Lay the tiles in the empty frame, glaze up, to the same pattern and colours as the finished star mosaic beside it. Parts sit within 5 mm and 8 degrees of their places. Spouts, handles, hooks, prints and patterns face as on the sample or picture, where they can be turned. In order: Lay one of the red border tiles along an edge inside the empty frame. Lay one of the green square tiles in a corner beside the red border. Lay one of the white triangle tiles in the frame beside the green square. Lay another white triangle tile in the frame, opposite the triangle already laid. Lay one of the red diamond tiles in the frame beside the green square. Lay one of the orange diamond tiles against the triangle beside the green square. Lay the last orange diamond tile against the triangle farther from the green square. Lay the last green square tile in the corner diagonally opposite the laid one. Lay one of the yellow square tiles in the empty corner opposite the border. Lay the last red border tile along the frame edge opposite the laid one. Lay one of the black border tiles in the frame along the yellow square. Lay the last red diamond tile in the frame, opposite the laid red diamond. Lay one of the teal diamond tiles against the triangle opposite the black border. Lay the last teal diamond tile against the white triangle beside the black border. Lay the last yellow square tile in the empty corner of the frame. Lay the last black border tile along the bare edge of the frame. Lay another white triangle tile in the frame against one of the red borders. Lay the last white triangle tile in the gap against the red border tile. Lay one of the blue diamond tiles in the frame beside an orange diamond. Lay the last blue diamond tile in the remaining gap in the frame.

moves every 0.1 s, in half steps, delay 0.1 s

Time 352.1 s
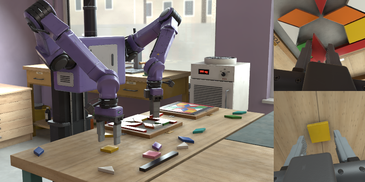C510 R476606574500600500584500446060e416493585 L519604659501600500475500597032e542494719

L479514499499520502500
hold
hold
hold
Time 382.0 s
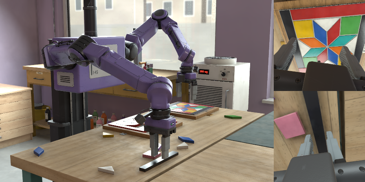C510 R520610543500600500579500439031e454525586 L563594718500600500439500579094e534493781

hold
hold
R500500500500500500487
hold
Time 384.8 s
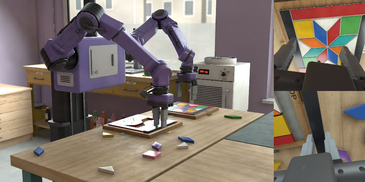C510 R524602614500600500579500439024e459494606 L563594718500600500439500579094e534493781

R505516608
R502522581
R500518549
hold
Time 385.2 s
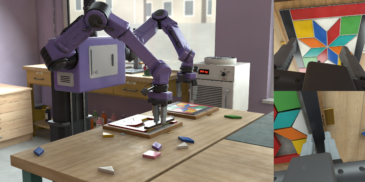C510 R525604633500600500580500439024e465493615 L563594718500600500439500579094e534493781

R499504509
hold
hold
hold
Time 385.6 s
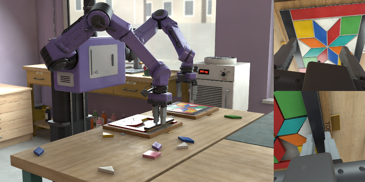C510 R525605636500600500580500440024e466493617 L563594718500600500439500579094e534493781

R500504500
R500508500
R500512500
R500514500
R500514500
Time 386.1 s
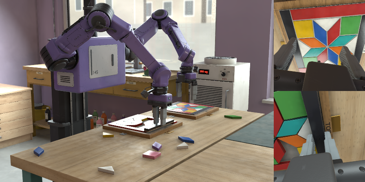C510 R525607636500600500580500439024e467494617 L563594718500600500439500579094e534493781

R500512500
hold
hold
hold
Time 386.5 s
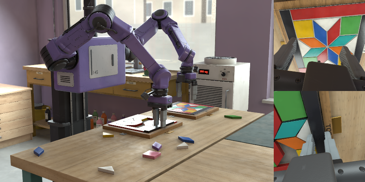C510 R525609636500600500580500440024e468495617 L563594718500600500439500579094e534493781

hold
R499500502500500500510
R499500502500500500505
hold
R500500500
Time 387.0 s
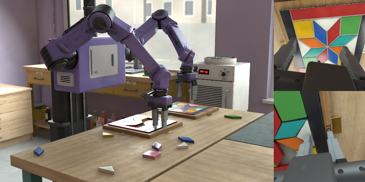C510 R525609636500600500580500440028e468495617 L563594718500600500439500579094e534493781

R500490496
R502474492
R509462473
R521460442
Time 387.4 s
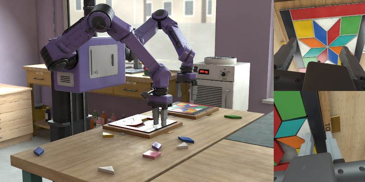C510 R525607635500600500580500439029e467494617 L563594718500600500439500579094e534493781

R532468409500498500516
R539482381500496500500
R546492366500494500500
R548498359500494500500
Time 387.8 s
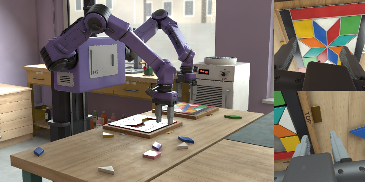C510 R530602622500600500580500441045e464495611 L563594718500600500439500579094e534493781

R549500357500494500500
R548502356500494500500
R547504360500494500500
R545510368498494499500
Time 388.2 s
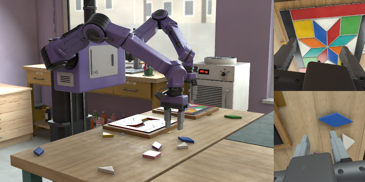C510 R538602600500600501582501443045e465504603 L563594718500600500439500579094e534493781

R538518387498494499500
R529528414498494499500
R518528443
R510520471
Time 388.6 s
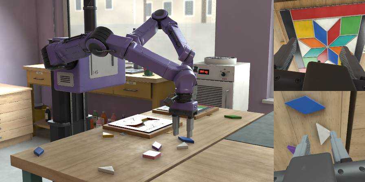C510 R544605583500600501584501446045e468516601 L563594718500600500439500579094e534493781

hold
R502504497
hold
hold
hold
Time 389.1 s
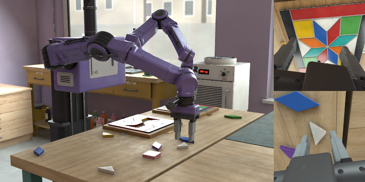C510 R545607581500600500584500446045e469521601 L563594718500600500439500579094e534493781

R500514500
R500528500
R500534500
R500530500
R500518500
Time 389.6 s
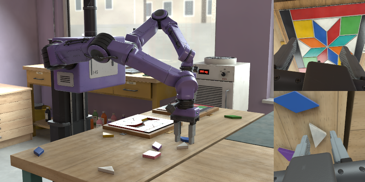C510 R545610581500600500584500446045e470523601 L563594718500600500439500579094e534493781

hold
hold
R500500500500500500482
hold
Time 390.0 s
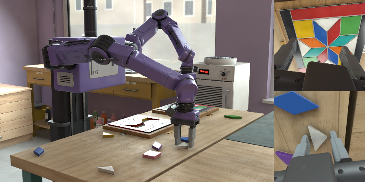C510 R545612581500600500584500446045e470524601 L563594718500600500439500579094e534493781

hold
R500500500
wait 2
Re495510490
Re487516483
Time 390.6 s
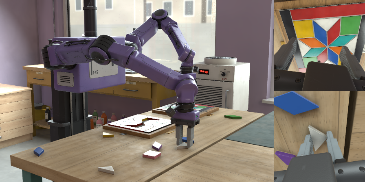C510 R545612581500600500584500446031e470524601 L563594718500600500439500579094e534493781

R500500500e484526476
Re481532474
Re484534476
Re481538477
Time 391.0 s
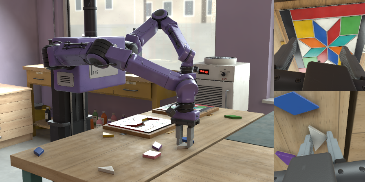C510 R545612581500600500585500447031e468527598 L563594718500600500439500579094e534493781

Re483540478
R499486497
R499466502500502500500
R494448522500510500500
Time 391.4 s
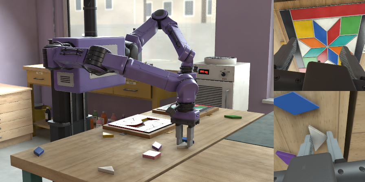C510 R545611581500600500584500446031e465533595 L563594718500600500439500579094e534493781

R484440553500524500500
R473450587500542500500
R464466614500558500500
R456484630502568501500
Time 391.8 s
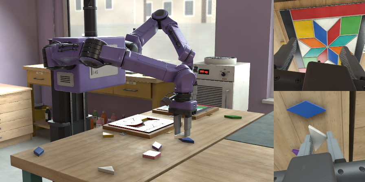C510 R543603589500600500576499436031e462526592 L563594718500600500439500579094e534493781

R453494640502572501500e491432511
R452500644502576501500e499438521
R452500644502576501500e507440530
R452500644502578501500e515440542
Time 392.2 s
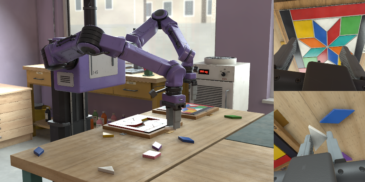C510 R536602610501600500547499412031e460515593 L563594718500600500439500579094e534493781

R452500644501578503500e520438552
R452502644501576503500e525440562
R453502642502576501500e528440573
R453502642502576501500e527442582
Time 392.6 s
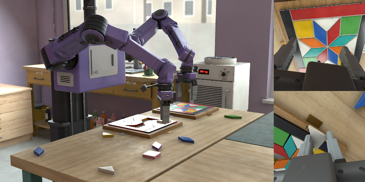C510 R529602632500600500508500400031e463505600 L563594718500600500439500579094e534493781

R454500641500578500500e527444591
R455502636500576500500
R458506627500576500500e524462592
R465516605502568501500e522476579
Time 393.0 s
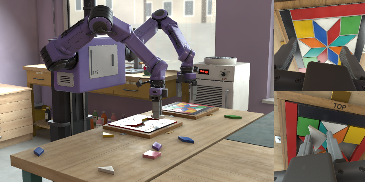C510 R522602654500600499468499405031e467497614 L563594718500600500439500579094e534493781

R473522579502558501500e521488566
R483520551502540501500e514494546
Re508498526
hold
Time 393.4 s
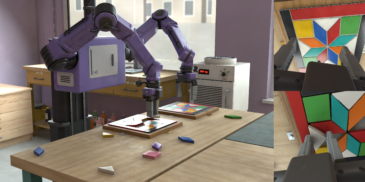C510 R518605666499600500442499419031e470493626 L563594718500600500439500579094e534493781

hold
hold
hold
R497504501
R497510501
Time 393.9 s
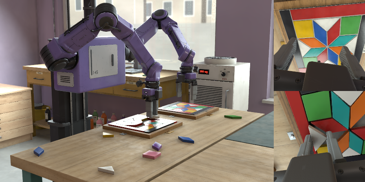C510 R518605667499600500440500420031e471493627 L563594718500600500439500579094e534493781

R497516501
R497518501
R500516500
R500512500
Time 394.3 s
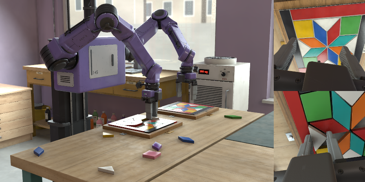C510 R517607667499600500440500420031e471494627 L563594718500600500439500579094e534493781

hold
hold
hold
hold
R500500500500500500510
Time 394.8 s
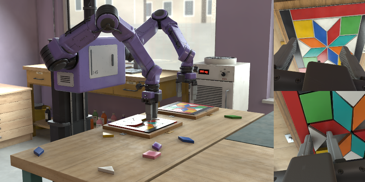C510 R517609667499600500440500420031e472495628 L563594718500600500439500579094e534493781

R500500500500500500506
hold
hold
R499492497
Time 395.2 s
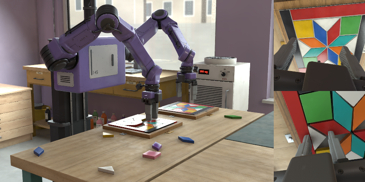C510 R517609667499600500440500420037e472495628 L563594718500600500439500579094e534493781

R498474492
R490462470
R482458437e458470449
R471468401500498500507e447474426
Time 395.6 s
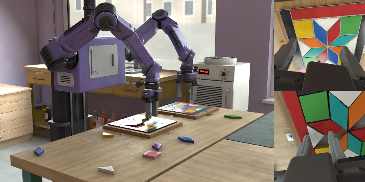C510 R517605665500600500440500420037e470493627 L563594718500600500439500579094e534493781

R465482373e439482412
R460492358e433488406
R458498353500498500500e428494407
R457500350500496500500e424500409
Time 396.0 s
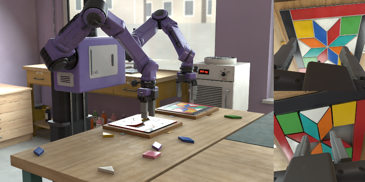C510 R512602646500600500440500420044e462490614 L563594718500600500439500579094e534493781

R456500349e419506414
R456500349e415512416
R456500349499498502500e416516423
R457500348499496502500e414520429
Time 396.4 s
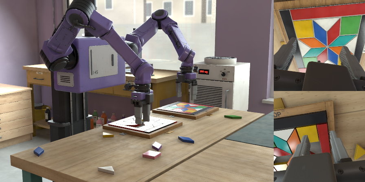C510 R506602623500600501442501419044e449490600 L563594718500600500439500579094e534493781

R457500348e415524436
R457502348497496501500e415526444
R456502349e419532449
R457502348
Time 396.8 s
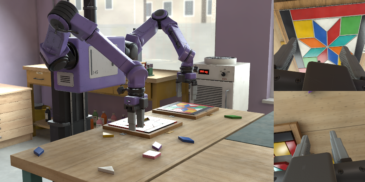C510 R499602599500600500443500418044e436494589 L563594718500600500439500579094e534493781

R457500348500496500500
R457500348
R457500348e443540470
R457500348499498502500e453542474
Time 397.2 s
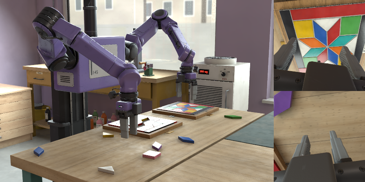C510 R493602576500600501445501417044e424499583 L563594718500600500439500579094e534493781

R457500348497496501500e461544476
R457500348e473544479
R457500348e484544481
R458502353498498499500
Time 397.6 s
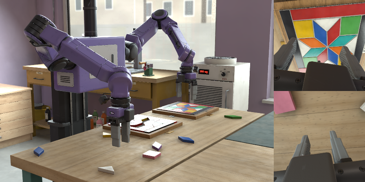C510 R486602552500600500446500416044e418506578 L563594718500600500439500579094e534493781

R461508360500496500500
R467516382
R474526407
R485528440497498501500
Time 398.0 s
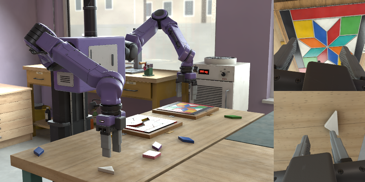C510 R480603531500600501448501415044e418513576 L563594718500600500439500579094e534493781

hold
hold
R500502496
hold
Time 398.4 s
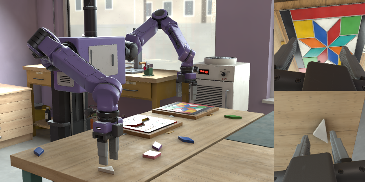C510 R479606526500600500448500414044e421517575 L563594718500600500439500579094e534493781

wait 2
R500516500
R500528500
R500534500
R500530500
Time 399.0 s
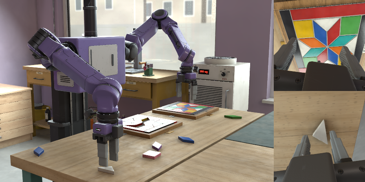C510 R479608526500600500448500414044e421518575 L563594718500600500439500579094e534493781

hold
hold
hold
R500502500500500500483
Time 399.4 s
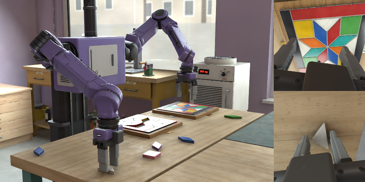C510 R479612525500600500448500414044e422519575 L563594718500600500439500579094e534493781

hold
R500500500
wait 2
R500500500500500500495
hold
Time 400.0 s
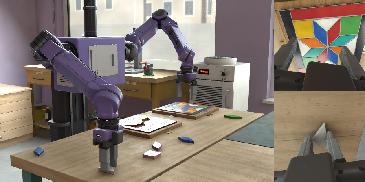C510 R479612526500600500448500414031e422519575 L563594718500600500439500579094e534493781

hold
R500482500
R501462505e483486501
R505444531
R510440565500502500500
R516452601
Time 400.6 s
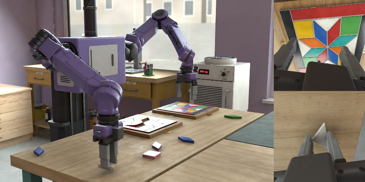C510 R479608526500600500448500414031e420517575 L563594718500600500439500579094e534493781

R519470626500504500500
R522486642e475454515
R523496647503504499500
R524500650503504499500
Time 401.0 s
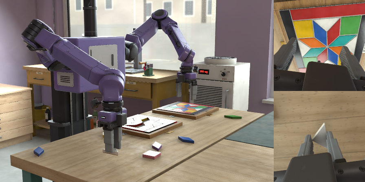C510 R482602543500600499447499415031e415509577 L563594718500600500439500579094e534493781

R523500652503504499500
R522500653502504501500e523458521
R522500653502504501500e529458522
R524500653502504501500e541460525
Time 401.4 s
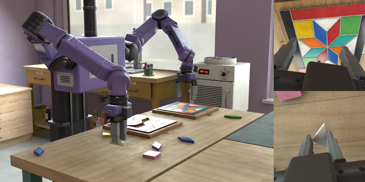C510 R486602566500600499445500416031e416502580 L563594718500600500439500579094e534493781

R524500650500504500500e551458528
R523500652e559460534
R523500652500504500500
R523500652503504499500
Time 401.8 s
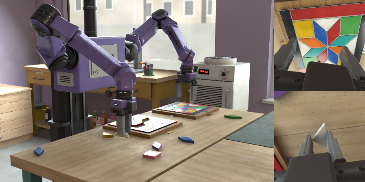C510 R489602589500600499444499417031e423496584 L563594718500600500439500579094e534493781

R523500652503504499500e579464550
R523500652503504499500e583468555
R524502650503504499500e586472562
R523504643503504499500e585478568
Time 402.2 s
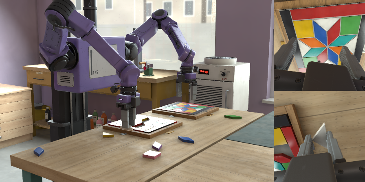C510 R493602613500600499442499419031e435489592 L563594718500600500439500579094e534493781

R521508635502504501500e582486569
R518516609e571494560
R513522583e560502548
R509518550501502498500e539504528
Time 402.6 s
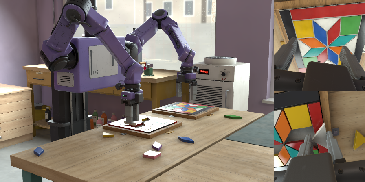C510 R496603633499600499440499420031e448486603 L563594718500600500439500579094e534493781

Re521504515
R501504510
hold
hold
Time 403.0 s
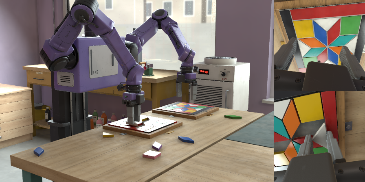C510 R497605640500600500439500420031e453487606 L563594718500600500439500579094e534493781

hold
R500504500
R500510500
R500516500
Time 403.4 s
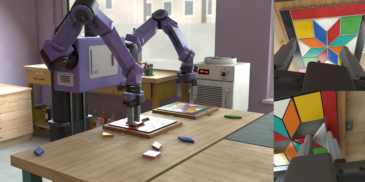C510 R497605640500600500440500420031e453487607 L563594718500600500439500579094e534493781

R500518500
R500516500
R500512500
hold
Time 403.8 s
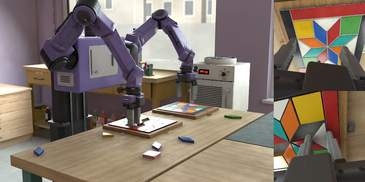C510 R497608640500600500439500420031e454488607 L563594718500600500439500579094e534493781

hold
hold
hold
R500500500500500500510
R500500500500500500506
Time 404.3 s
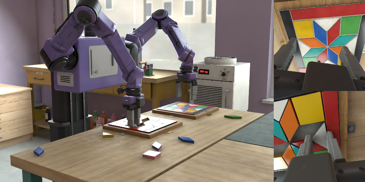C510 R497608640500600500439500420031e455488607 L563594718500600500439500579094e534493781

hold
hold
R497492498
R495476492
R487464476
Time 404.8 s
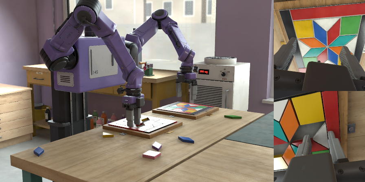C510 R497608640500600500439500420037e455488607 L563594718500600500439500579094e534493781

R474460447500502500500e433484460
R456468417500506500508e414488445
R439480395500508500500e399494439
R429492382500510500500e389500440
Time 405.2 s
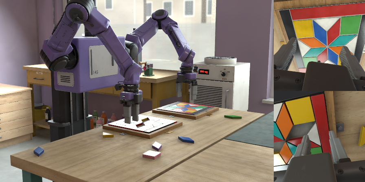C510 R494603633500600500439500421045e446486603 L563594718500600500439500579094e534493781

R421496380499510502500e384504444
R413500382499510502500
R408500386499510502500
R401500389499510502500e366514470
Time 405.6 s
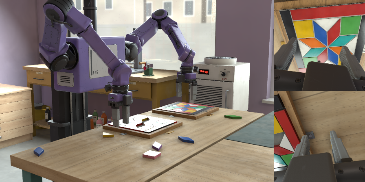C510 R483602615501600500435500424045e429486593 L563594718500600500439500579094e534493781

R396500395499510502500e363520480
R392502400499510502500e361522490
R387502405499510502500
R384504413501510503500e408480536
